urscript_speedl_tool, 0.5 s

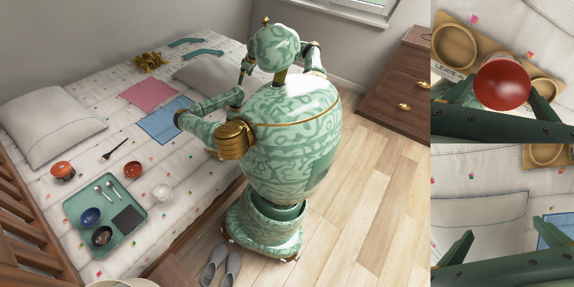R 193 710 1117, -14 99 9, -56 0 -83, 110. L 116 830 836, -1 100 0, 43 1 90, 93. Base. Camera 923, 2 76 65, 100 -2 0

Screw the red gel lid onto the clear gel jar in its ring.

speedl(in_tool([0.000, 0.000, 0.000, 0.00, 0.00, 0.00]), a=5) # right
rq_move(1) # right
speedl(in_tool([0.000, 0.000, 0.000, 0.00, 0.00, 0.00]), a=5) # left
rq_move(2) # left
set_base([0.000, 0.000, 0.000])
